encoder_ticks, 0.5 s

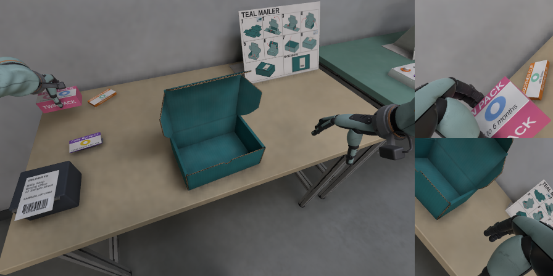R joints 22 75 -2 127 99 -87 45, 430 -299 163, 0 0 -100, 90 43 0, 81, tips 13 -11 103, 18 89 104, 3 90 105. L joints 88 68 -104 56 84 -33 60, 685 507 117, 20 9 -98, -90 -38 -21, 55, tips 12 -1 105, 18 -69 105, 4 -70 105. Torso joints 252. Base. Head 0 42. Camera 137 0 526, 66 0 -75, 0 -100 0
2299,2905,2023,3494,3177,1057,2560,81,13,-11,103,18,89,104,3,90,105,3053,2820,866,2688,3000,1675,2736,55,12,-1,105,18,-69,105,4,-70,105,252,0,0,2048,2047,2527

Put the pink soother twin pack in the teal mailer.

2296,2906,2025,3496,3177,1058,2560,81,13,-11,103,18,89,104,4,90,105,3131,2929,851,2916,2886,1571,2925,41,14,-17,105,18,-59,104,4,-64,104,252,0,0,2048,2047,2526
